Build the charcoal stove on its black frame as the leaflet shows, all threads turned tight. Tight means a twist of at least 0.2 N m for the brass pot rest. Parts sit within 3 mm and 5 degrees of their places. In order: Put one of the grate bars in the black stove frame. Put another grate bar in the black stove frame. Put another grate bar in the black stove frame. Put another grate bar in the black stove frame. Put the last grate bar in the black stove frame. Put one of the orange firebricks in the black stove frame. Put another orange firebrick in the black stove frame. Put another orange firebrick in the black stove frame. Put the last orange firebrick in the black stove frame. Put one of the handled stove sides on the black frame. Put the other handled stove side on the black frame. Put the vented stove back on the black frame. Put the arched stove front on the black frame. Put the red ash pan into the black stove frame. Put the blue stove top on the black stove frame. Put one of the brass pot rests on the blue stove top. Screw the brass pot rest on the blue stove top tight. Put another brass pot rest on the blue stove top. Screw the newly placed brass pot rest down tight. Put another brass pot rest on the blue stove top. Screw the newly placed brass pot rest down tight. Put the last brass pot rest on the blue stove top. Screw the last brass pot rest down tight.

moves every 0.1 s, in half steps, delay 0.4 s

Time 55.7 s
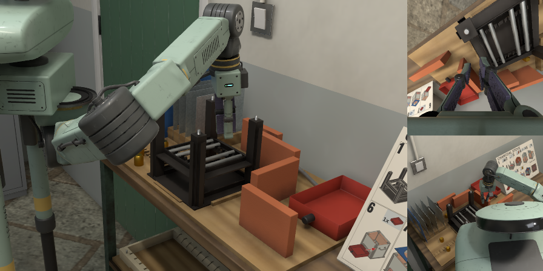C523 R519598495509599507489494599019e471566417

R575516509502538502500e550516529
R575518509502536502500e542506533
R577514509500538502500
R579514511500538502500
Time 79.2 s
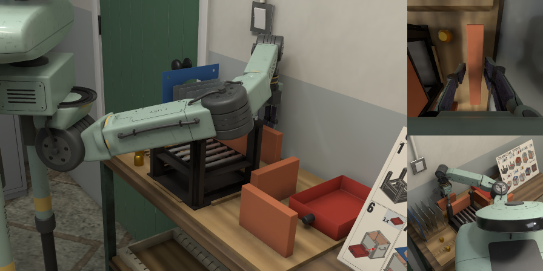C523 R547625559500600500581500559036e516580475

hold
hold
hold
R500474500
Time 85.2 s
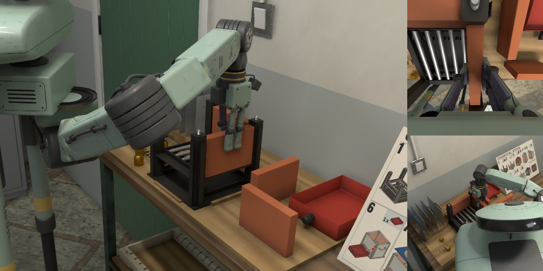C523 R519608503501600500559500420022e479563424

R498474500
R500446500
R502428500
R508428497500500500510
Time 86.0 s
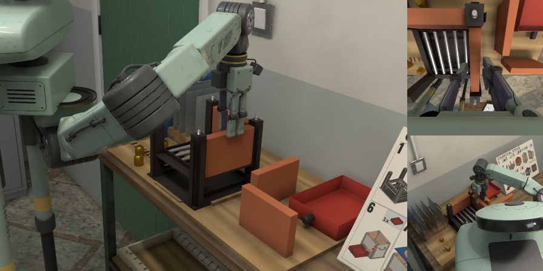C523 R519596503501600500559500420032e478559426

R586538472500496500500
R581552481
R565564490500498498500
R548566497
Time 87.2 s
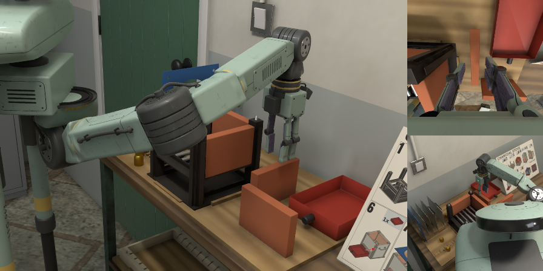C523 R548610497500600500562500422042e490568430

hold
R500524500
R500546502
R500560500
R498560500
R498546500
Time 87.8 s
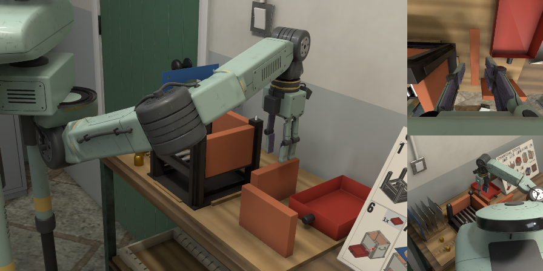C523 R548610496500600500562500422042e490568430

R498534500
R500516500
hold
hold
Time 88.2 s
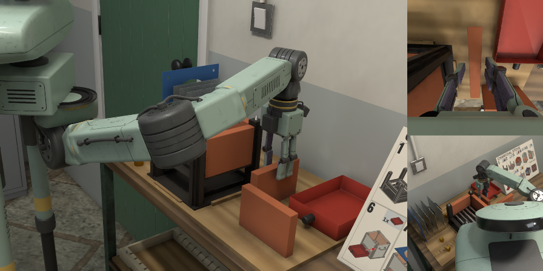C523 R548622497500600500562500422042e490573428

R500500500500500500460
R500500500500500500460
R500500500500500500460
hold
hold
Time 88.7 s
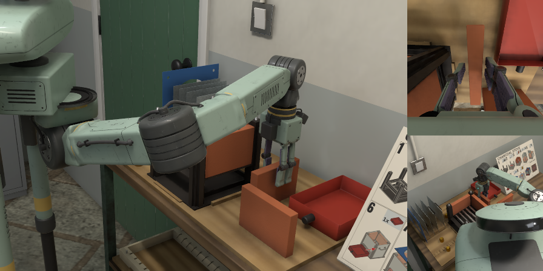C523 R548625497500600500562500422042e491575427

hold
hold
hold
hold
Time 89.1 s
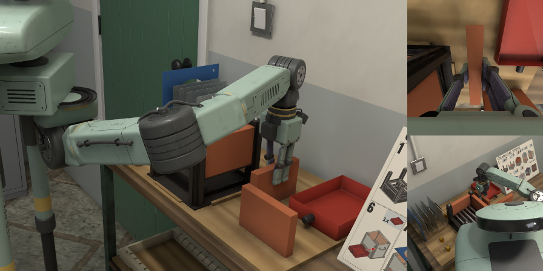C523 R548625496500600500562500422022e491575427

hold
R500474500
R498446498
R488414497500502498500
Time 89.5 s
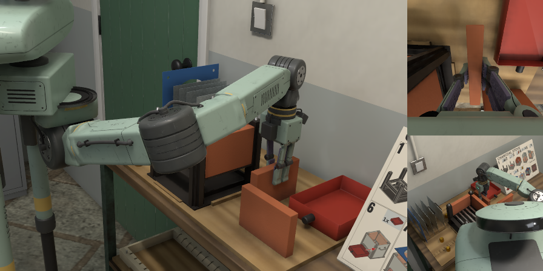C523 R548625496500600500562500422021e491575427

R476394494502502496500
R463386492503504492500
R455392493503504492500
R450396495503504492500
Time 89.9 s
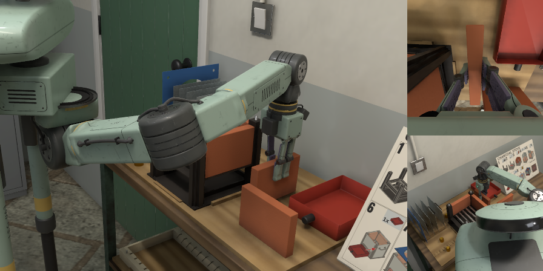C523 R548621496500600500562500422021e490573428

R446396500504506494500
R441404510504506494500
R437412524504506496500
R429428545504504498500e495478512
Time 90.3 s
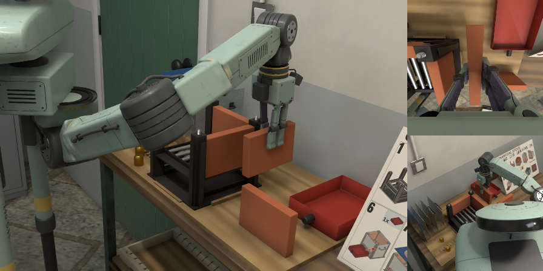C523 R541599495505600502560499420021e483563427

R426446561506504502500e515492519
R425468571504504506500e516486525
R421480577505504508500e522486533
R415486580503504510500e530490536
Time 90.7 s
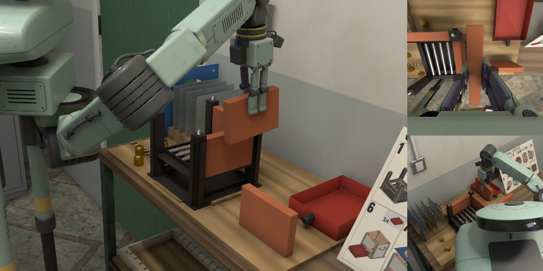C523 R529579497509599504557498418021e475555427

R413490576503504512500e539496540
R412494570503504512500e541498541
R410498568503504512500e545504547
R414506568501504512500e550508555
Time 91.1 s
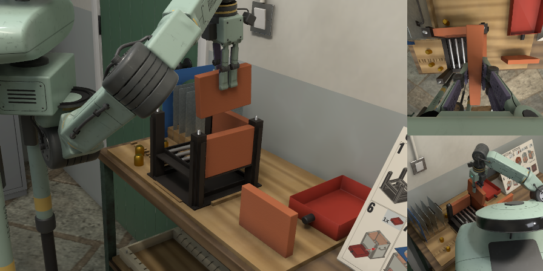C523 R513572511507599507554502416021e478552432

R420518569499504510500e563518568
R442538564496502506500e561522566
R466556556496498502500e546518555
R493576549494496498500e550534551
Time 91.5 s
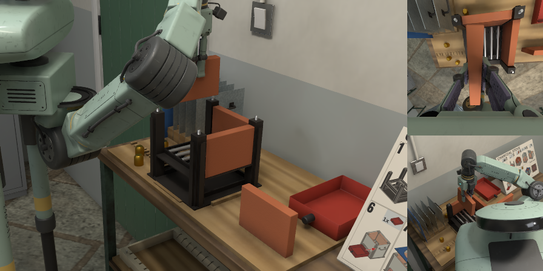C523 R494571526499600509551508414021e486551441

R511592543494494494500e549542547
R524594532494494494500
R527586518494494494500
R522564507
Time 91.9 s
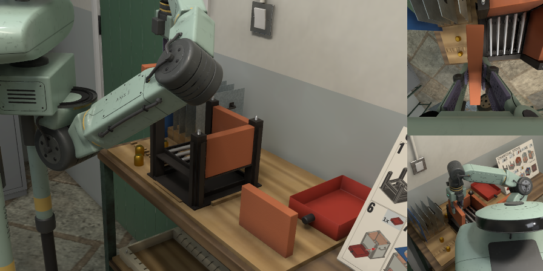C523 R481579539495600506550507414021e497554454

R514540499500498498500
R508518497
R502502498
hold
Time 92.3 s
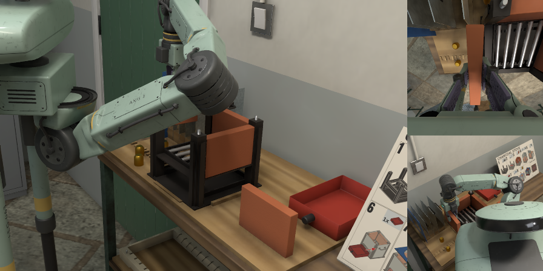C523 R485598546499600500554501416021e505561461

hold
hold
hold
hold
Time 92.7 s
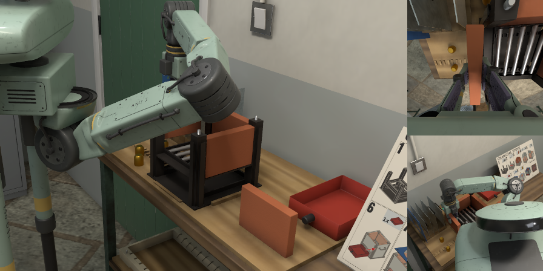C523 R487604546500600500554500416021e506564460

R505504492
R511510485498500498500
R513510483
R511502489500498500500
R509498491500494500500
R508496493500492500500
R506496494500492500500
R503494492500494500500
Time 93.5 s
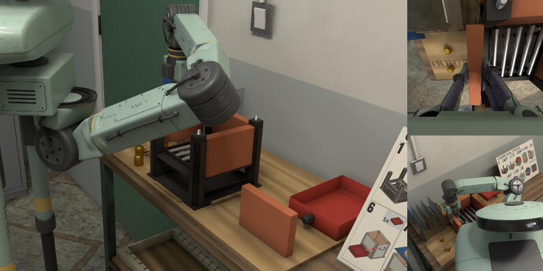C523 R489606544500600499554499416021e506565458

hold
R500496498
hold
hold
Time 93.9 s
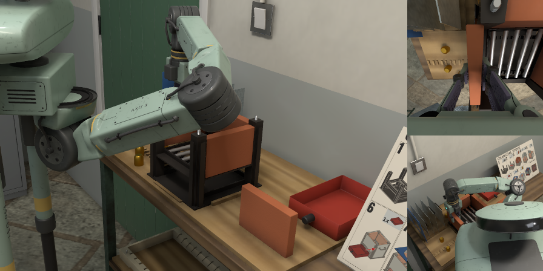C523 R490606542500600500559500419021e506567456

hold
R505496490
R513496481
R513502481
R509506489
hold
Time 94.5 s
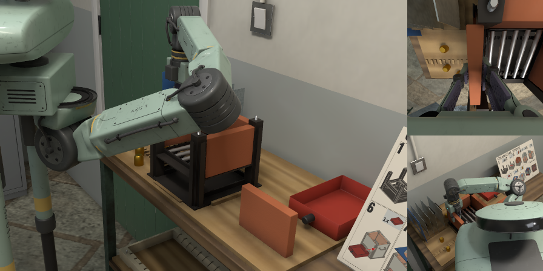C523 R491606541500600500559500420021e506568455

hold
hold
R500500498500500500510
hold
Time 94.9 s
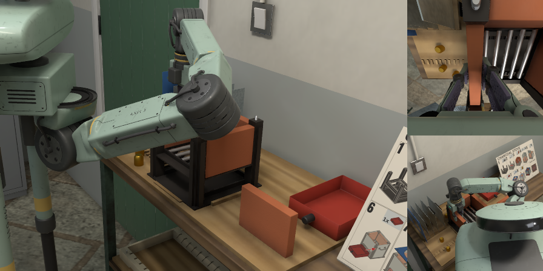C523 R493607538500600500559500420021e505570452

hold
hold
hold
hold
hold
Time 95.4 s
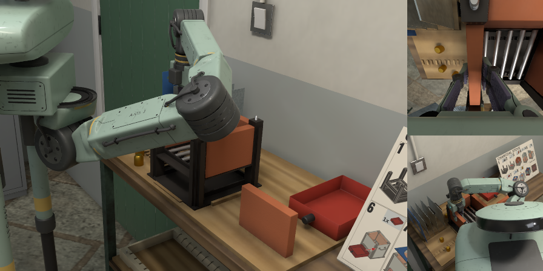C523 R493608538500600500560500420026e505570451

hold
R500474500
R500444500
R498420502e491466517
R498416502e491466519
R500430500
